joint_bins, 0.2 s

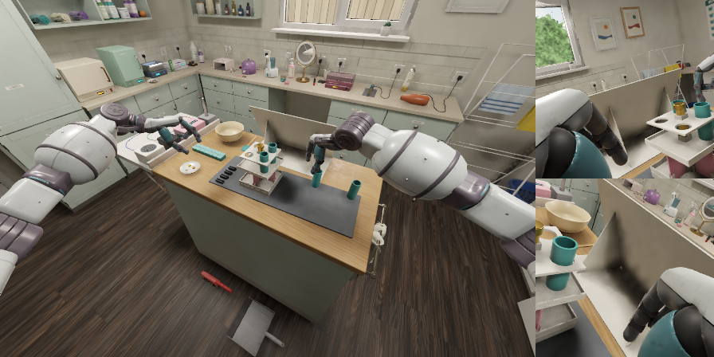R joints 66 48 -58 106 49 -66 47, 740 -171 163, 3 16 -99, 99 13 5, 32, tips 21 21 153, 22 94 155, 9 54 93. L joints 66 47 -43 65 121 -68 -48, 801 310 213, -4 -56 -83, -60 68 -43, 27, tips 21 -25 153, 23 -91 155, 8 -54 93. Torso joints 554. Base. Head 0 43. Camera 131 0 649, 73 0 -68, 0 -100 0

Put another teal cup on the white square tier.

134 128 123 112 140 130 92 68 128 128 128 128 128 128 128 128 128 128 128 128 129 128 128 128 58 128 128 128 128 128 128 128 128 128 128 128 128 128 128 128
